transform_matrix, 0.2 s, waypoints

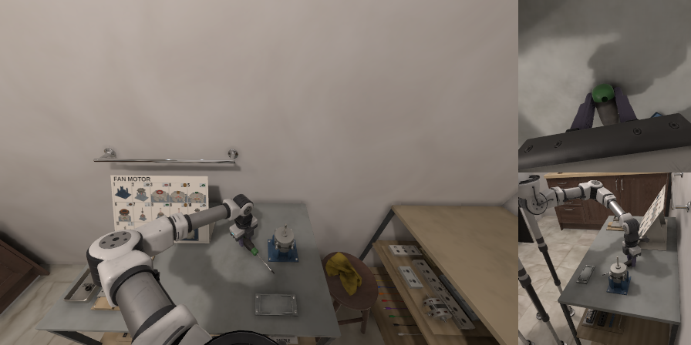R 703 -63 15, -1 0 -100, 47 -88 0, 33. Base. Camera 255 -20 708, 79 -19 -58, -23 -97 0
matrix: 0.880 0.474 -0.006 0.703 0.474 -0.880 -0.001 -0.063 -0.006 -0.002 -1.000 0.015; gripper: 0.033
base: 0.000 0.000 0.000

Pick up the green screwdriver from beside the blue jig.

matrix: 0.879 0.477 0.003 0.702 0.477 -0.879 -0.003 -0.063 0.001 0.004 -1.000 0.013; gripper: 0.000
